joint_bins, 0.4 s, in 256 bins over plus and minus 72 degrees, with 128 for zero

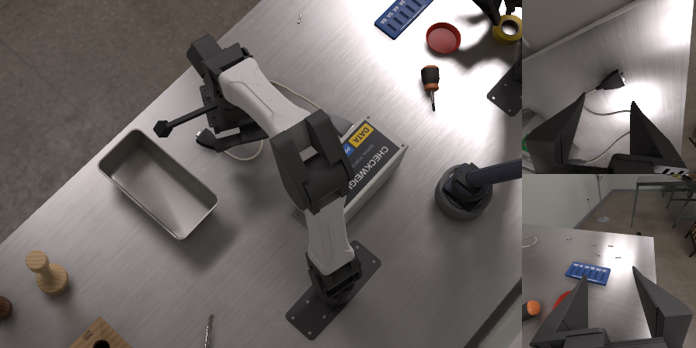R joints -60 -46 168 32 27 111, 275 -332 115, 87 27 -40, 35 -93 13, 75. L joints 14 18 97 65 85 -109, 418 237 58, -2 -9 -100, 84 -55 3, 75. Camera -68 679 1558, 23 -27 -93, -74 -68 2

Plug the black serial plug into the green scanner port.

128 128 128 128 128 128 255 128 128 132 124 129 128 204
